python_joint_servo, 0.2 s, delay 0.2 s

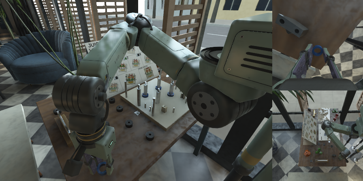R joints 13 108 -85 141 -75 80 7, 378 262 41, 0 0 -100, -86 -50 0, 31. Torso joints 611. Base. Camera 162 317 422, 64 -55 -54, -66 -75 -1
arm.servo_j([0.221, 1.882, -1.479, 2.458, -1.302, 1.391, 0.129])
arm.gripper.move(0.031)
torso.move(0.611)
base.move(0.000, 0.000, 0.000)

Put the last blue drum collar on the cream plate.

arm.servo_j([0.231, 1.891, -1.445, 2.452, -1.270, 1.406, 0.117])
arm.gripper.move(0.023)
